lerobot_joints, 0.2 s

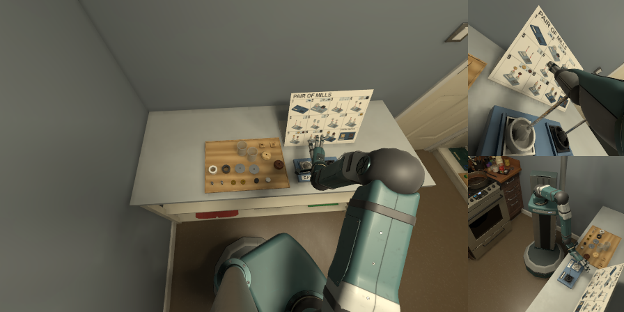R joints -41 61 106 -51 0, 521 417 92, 34 29 -90, 68 59 44, 29, tips 56 104 74, 26 144 97, 4 153 102. Torso joints 772. Base. Head 62 62. Camera -32 228 885, 22 42 -88, 88 -47 0
{"j1.pos": -40.7, "j2.pos": 61.3, "j3.pos": 106.1, "j4.pos": -50.7, "j5.pos": -0.1, "grip.pos": 31, "thumb_x.pos": 55.9, "thumb_y.pos": 104.1, "thumb_z.pos": 73.9, "index_x.pos": 26.5, "index_y.pos": 143.6, "index_z.pos": 96.8, "middle_x.pos": 4.3, "middle_y.pos": 153.3, "middle_z.pos": 101.8, "t1.pos": 772.1, "forward.pos": 0.0, "left.pos": 0.0, "turn_left.pos": 0.0, "pan.pos": 62.0, "tilt.pos": 61.9}

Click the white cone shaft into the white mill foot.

{"j1.pos": -40.9, "j2.pos": 60.6, "j3.pos": 107.2, "j4.pos": -52.8, "j5.pos": 0.2, "grip.pos": 31, "thumb_x.pos": 56.0, "thumb_y.pos": 104.5, "thumb_z.pos": 74.1, "index_x.pos": 26.5, "index_y.pos": 143.0, "index_z.pos": 97.2, "middle_x.pos": 4.5, "middle_y.pos": 153.4, "middle_z.pos": 102.0, "t1.pos": 771.4, "forward.pos": 0.0, "left.pos": 0.0, "turn_left.pos": 0.0, "pan.pos": 62.0, "tilt.pos": 61.9}
